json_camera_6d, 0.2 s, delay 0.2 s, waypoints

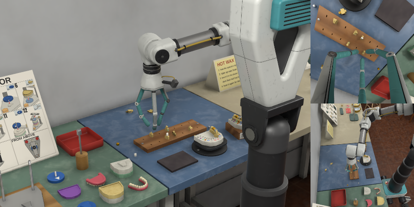R -6 73 1769, 2 90 44, -80 28 -53, 27, tips 0 -20 200, 17 10 199, -17 10 199. Base. Camera 869, -1 -91 -42
{"arm": {"position": [-0.006, 0.073, 1.769], "rotation": [0.597, 0.343, -0.725, -0.802, 0.283, -0.526], "gripper": 0.027, "thumb": [0.000, -0.020, 0.200], "index": [0.017, 0.010, 0.199], "middle": [-0.017, 0.010, 0.199]}, "base": [0.000, 0.000, 0.000]}

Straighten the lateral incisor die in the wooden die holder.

{"arm": {"position": [0.054, 0.073, 1.755], "rotation": [0.636, 0.459, -0.621, -0.746, 0.573, -0.340], "gripper": 0.028, "thumb": [0.000, -0.020, 0.199], "index": [0.017, 0.010, 0.199], "middle": [-0.017, 0.010, 0.199]}, "base": [0.000, 0.000, 0.000]}
